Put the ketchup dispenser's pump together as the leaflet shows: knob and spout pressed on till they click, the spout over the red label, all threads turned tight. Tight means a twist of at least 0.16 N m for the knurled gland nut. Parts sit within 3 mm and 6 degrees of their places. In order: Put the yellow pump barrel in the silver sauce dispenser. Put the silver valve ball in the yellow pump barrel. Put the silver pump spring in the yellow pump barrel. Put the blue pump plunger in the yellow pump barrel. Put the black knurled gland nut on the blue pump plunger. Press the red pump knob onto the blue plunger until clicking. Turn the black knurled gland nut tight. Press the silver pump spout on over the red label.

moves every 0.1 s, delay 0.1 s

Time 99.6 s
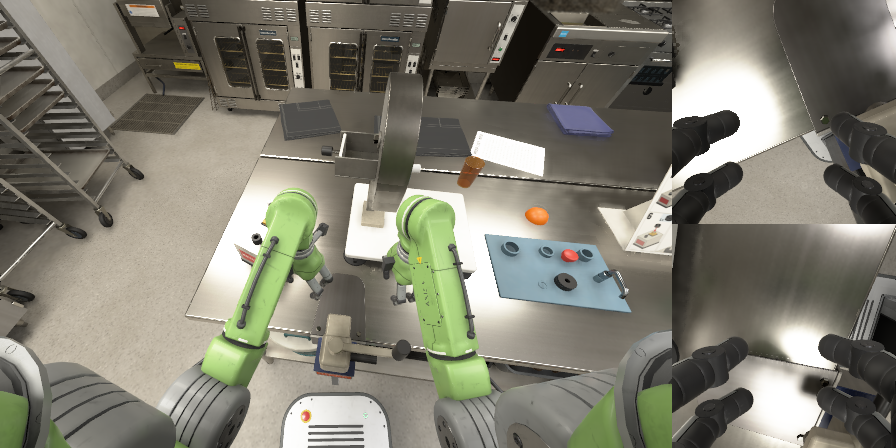C553 R539650320500600499519499402042t518471647i518529647m482529646r482471647e549613249 L484648322500600499582499443054t519535647i518465647m482465647r482535647e455610254 E500553

B494446481
B494443480
B494441479
B494439478
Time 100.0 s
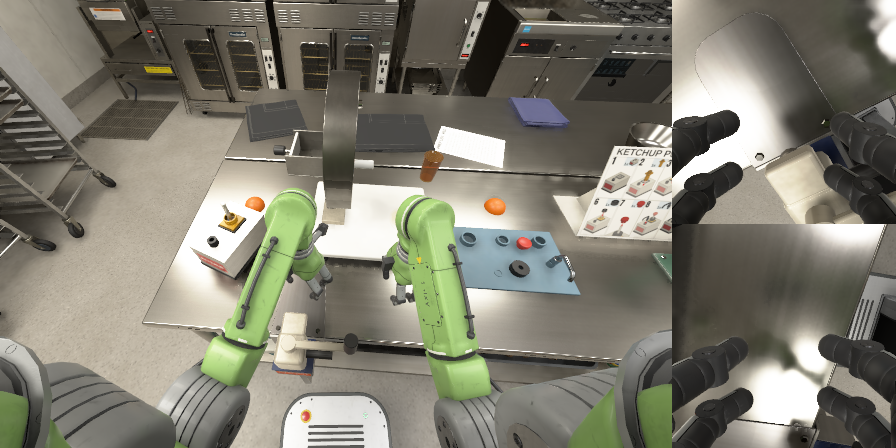C553 R539649320500600500519500402042t518471647i518529647m482529646r482471647e548613250 L484648322500600500582500443054t519535647i518465647m482465647r482535647e454610254 E500553

B493438478
B493437478
B493437478
B493437478
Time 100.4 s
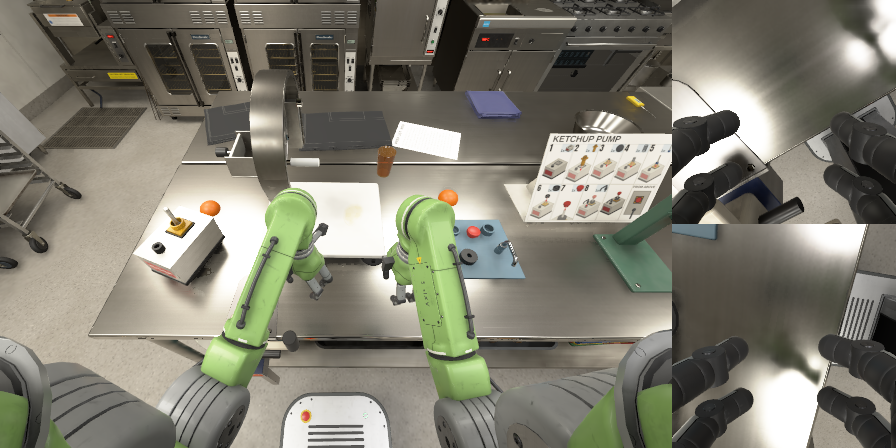C553 R539650320500600499519499402042t518471647i518529647m482529646r482471647e547613250 L484648322500600499582500443054t519535647i518465647m482465647r482535647e453610254 E500553

B494439478
B494441479
B494444480
B494448482
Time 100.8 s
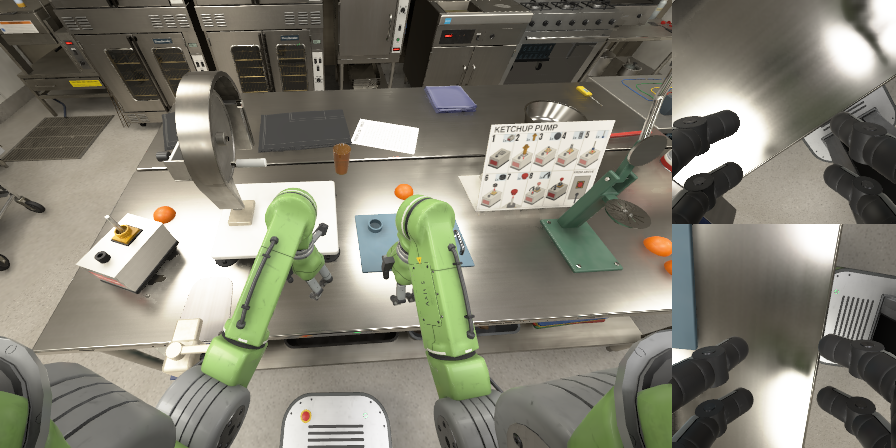C553 R539650320500600500519500402042t518471647i518529647m482529646r482471647e547613250 L483648322500600499582500443054t519535647i518465647m482465647r482535647e453610254 E500553

B495453483
B496457484
B497462486
B497467489
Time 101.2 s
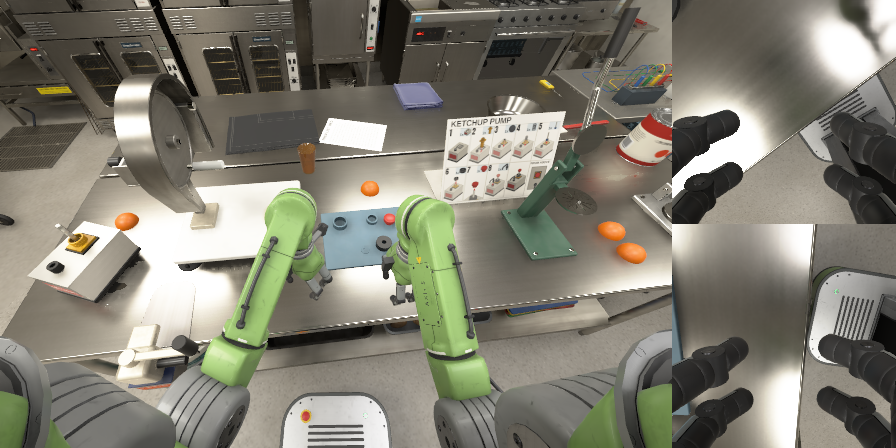C553 R538650321500600500519500402042t518471647i518529647m482529646r482471647e548613250 L483648322500600500582500443054t519535647i518465647m482465647r482535647e454610254 E499553

B497473491
B498480493
B499486495
B499492497
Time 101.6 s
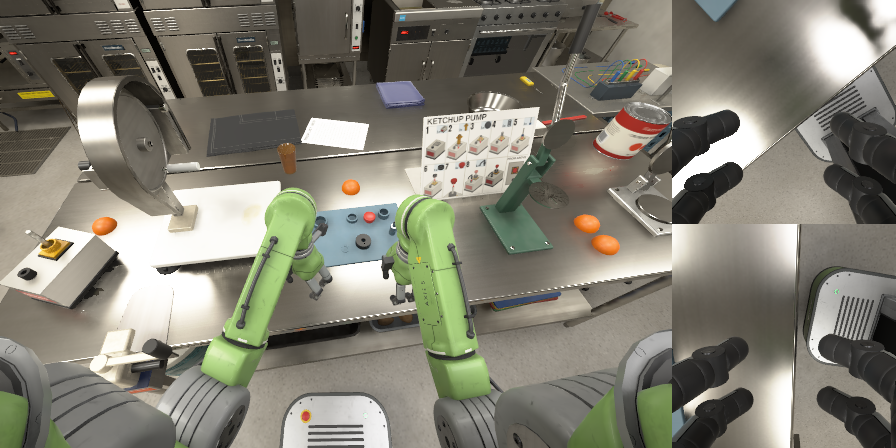C553 R538650320500600500519500402042t518471647i518529647m482529646r482471647e549613250 L483648322500600499582500443054t519535647i518465647m482465647r482535647e454610254 E499553

hold
hold
hold
hold
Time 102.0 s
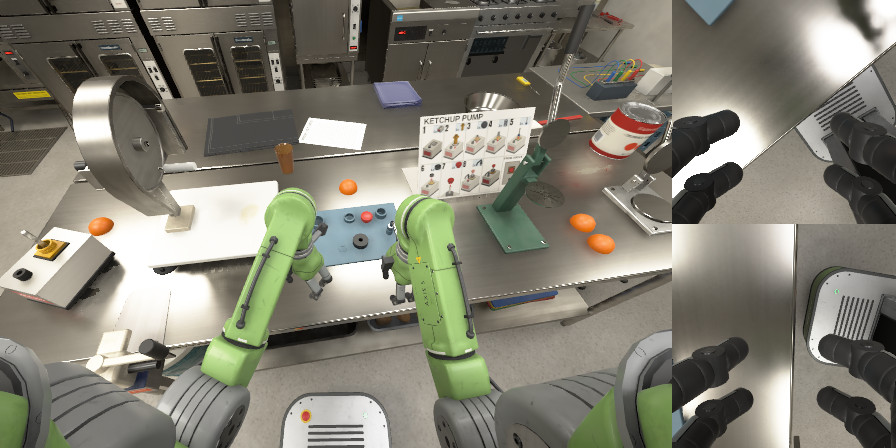C553 R539650321500600500519500402042t518471647i518529647m482529646r482471647e551613249 L483648322500600499582500443054t519535647i518465647m482465647r482535647e457610254 E500553

hold
hold
B502496501
B508486505
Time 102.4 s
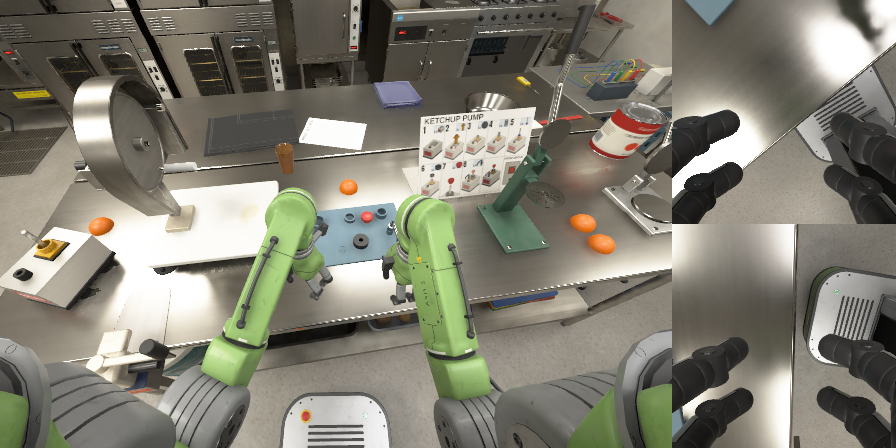C553 R539650321500600500519500402042t518471647i518529647m482529646r482471647e551613249 L484648322500600500582500443054t519535647i518465647m482465647r482535647e457610254 E500553

B516472510
B522462513
B524460514
B521465512
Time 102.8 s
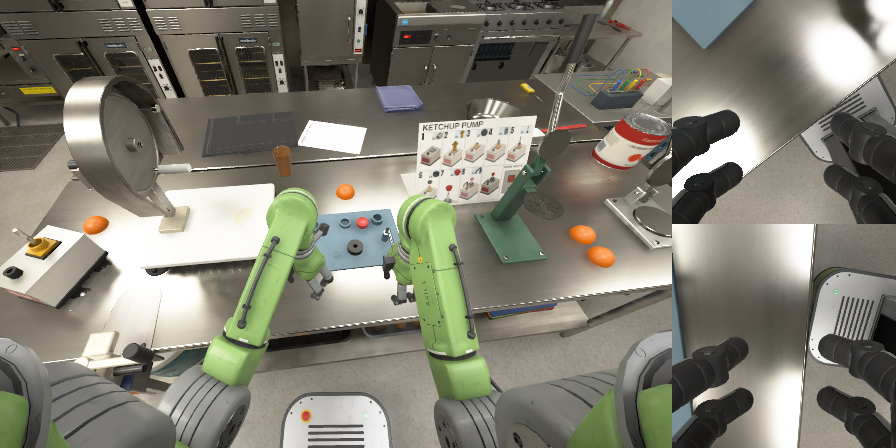C552 R540649321501600500519500402042t518471647i518529647m482529646r482471647e551613249 L485647322501600500582500443054t519535647i518465647m482465647r482535647e457610255 E500553

B514476508
B506490504
hold
hold
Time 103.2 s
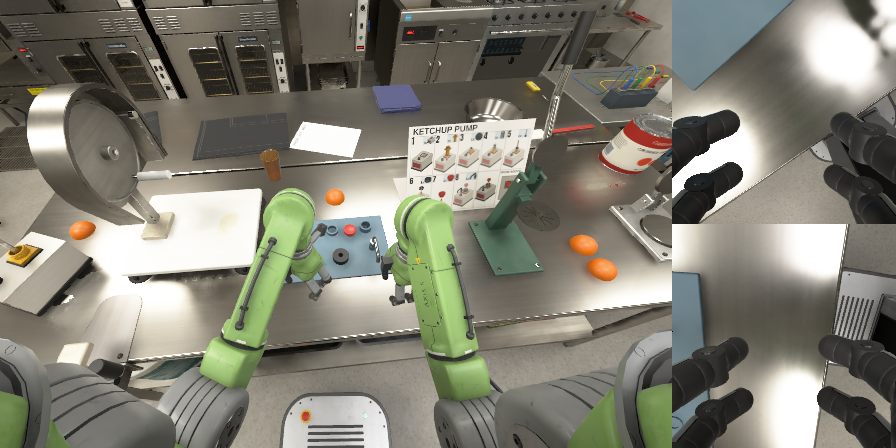C553 R537650319499600499519499402042t518471647i518529647m482529646r482471647e547613247 L481648320499600499582500443054t519535647i518465647m482465647r482535647e453610251 E499553

hold
hold
hold
hold
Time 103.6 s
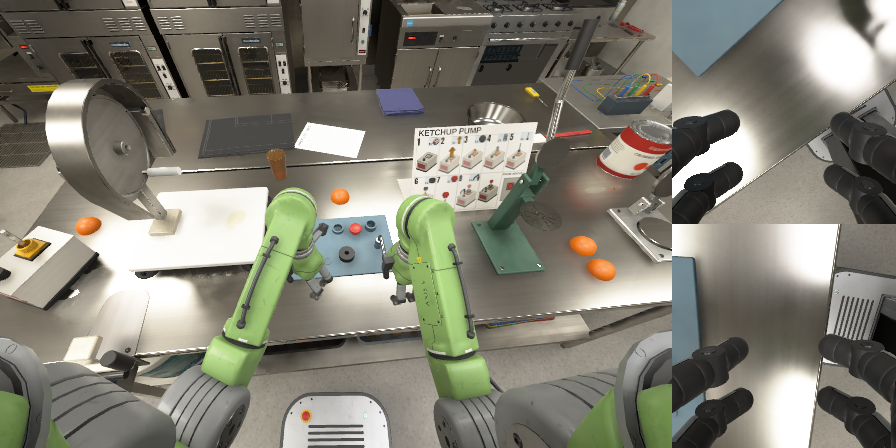C552 R540649321500600500519500402042t518471647i518529647m482529646r482471647e553613250 L484648322501600500582499443054t519535647i518465647m482465647r482535647e458610256 E500553

hold
hold
hold
L499502503
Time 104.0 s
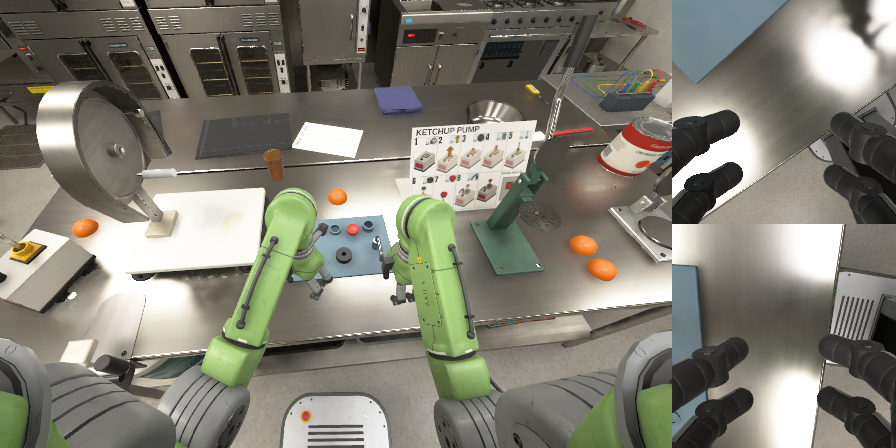C553 R539650320500600499519499402042t518471647i518529647m482529646r482471647e550613249 L483648322500600499582500443054t519535647i518465647m482465647r482535647e456610254 E499553

L503506511
L508511521
L511516529
L513520537
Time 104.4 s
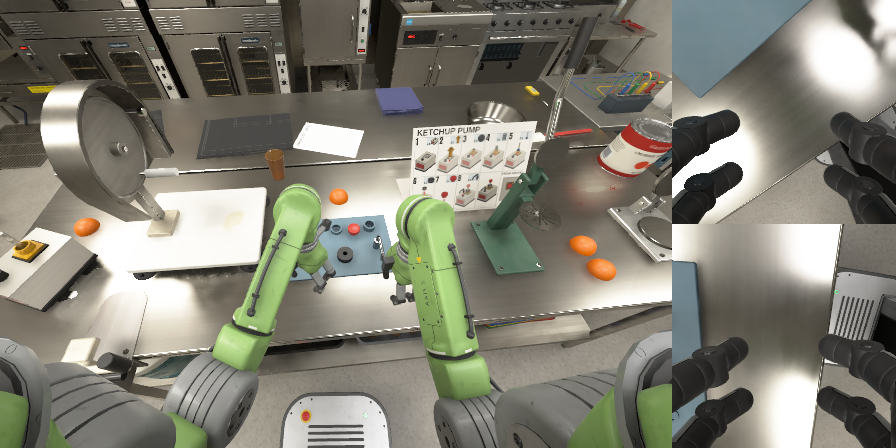C553 R539649321500600500519500402042t518471647i518529647m482529646r482471647e551613250 L486651329500600499582499443054t519535647i518465647m482465647r482535647e459612260 E500553

L514522542
L514523544
L514523542
L513521538
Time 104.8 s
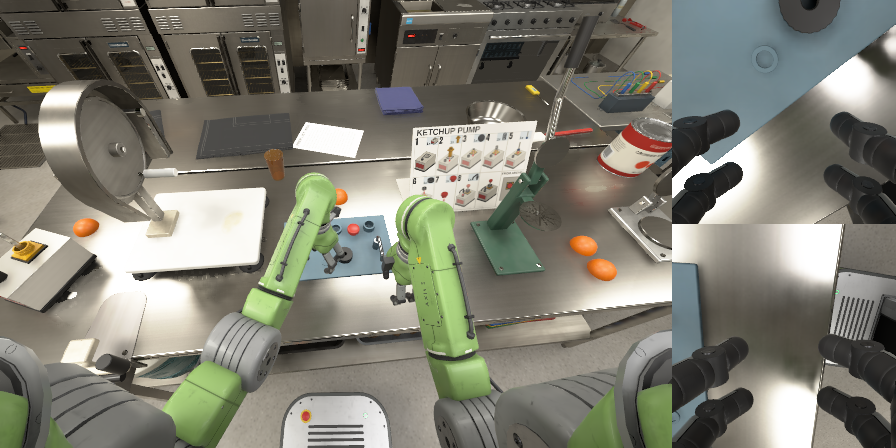C553 R539650320500600500519500402042t518471647i518529647m482529646r482471647e551613249 L492662347500600498582499443054t519535647i518465647m482465647r482535647e465615275 E500553

L511517532
L508511522
L505507513
L502503505
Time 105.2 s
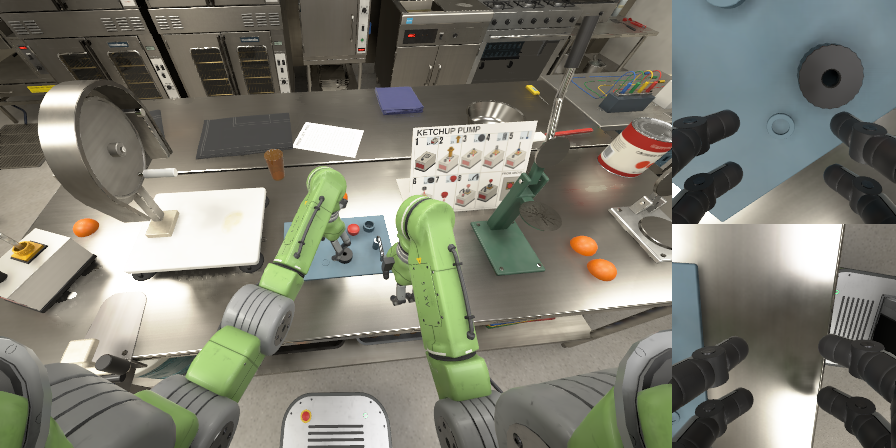C553 R539650320500600500519500402042t518471647i518529647m482529646r482471647e551613248 L496669359500600498582499443054t519535647i518465647m482465647r482535647e469614288 E500553

L500500501502500500500
hold
hold
L501500499500504500500
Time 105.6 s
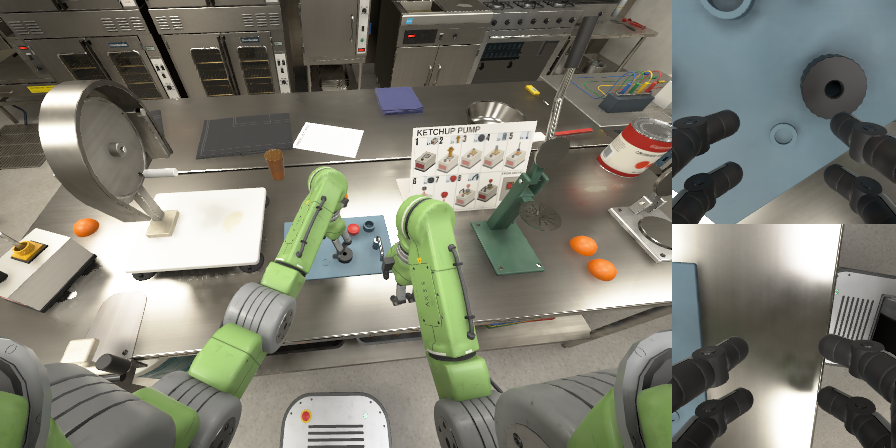C553 R539650320500600500519500402042t518471647i518529647m482529646r482471647e551613249 L496669361500600500582500443054t519535647i518465647m482465647r482535647e470615289 E500553

L504500499500509500500
L508497499500517499500
L512494499500524499500
L515493499500530500500
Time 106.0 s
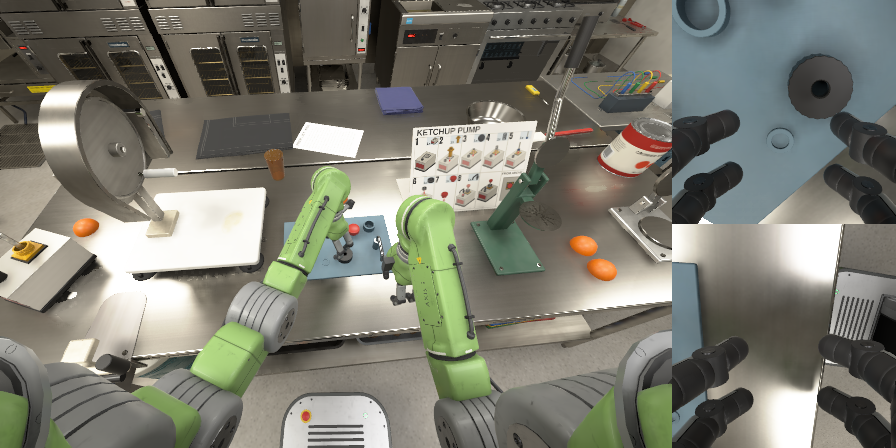C553 R539650320500600499519499402042t518471647i518529647m482529646r482471647e551613249 L499669361500600500570500428054t519535647i518465647m482465647r482535647e470615289 E500553

L516494499500534500500
L515497499501533500500
L513502499500529500500
L510505499500522500500
